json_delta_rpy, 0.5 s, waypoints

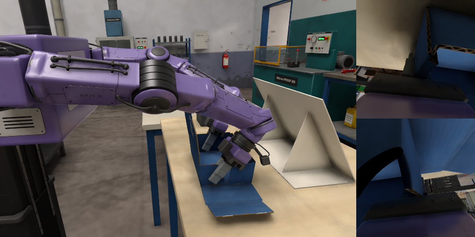R 506 -95 31, -62 -4 -78, 6 -100 0, 6. L 525 132 26, -46 0 -89, -1 -100 0, 14. Base. Camera 372 -675 413, 6 95 -31, 100 -7 -4

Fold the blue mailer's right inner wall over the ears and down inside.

{"right": {"position": {"x": 2.3, "y": -0.6, "z": -7.1}, "rotation": {"roll": -0.1, "pitch": -0.9, "yaw": 0.1}, "grip": 0.04}, "left": {"position": {"x": 0.5, "y": 0.7, "z": -16.9}, "rotation": {"roll": 0.1, "pitch": 0.8, "yaw": -0.3}, "grip": 0.13}}
